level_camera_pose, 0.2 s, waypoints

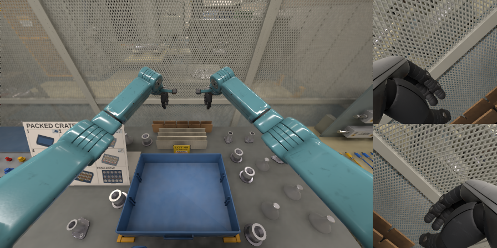R 116 365 569, 0 100 7, 0 -7 100, 16, tips 15 31 125, 24 63 126, 6 62 126. L -116 364 569, 0 100 7, 0 7 -100, 16, tips 15 -31 125, 24 -62 126, 6 -62 125. Base. Head 0 41. Camera 1462, 0 66 75, 100 0 0
R529591392500600507500493600016t500500500i500500500m500500500 L471591392500600507500507400016t500500500i500500500m500500500 B500500500 E500500

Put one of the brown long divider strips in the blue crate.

R529595392500600508500492600016 L471595392500600507500507400016 B499500500 E499502
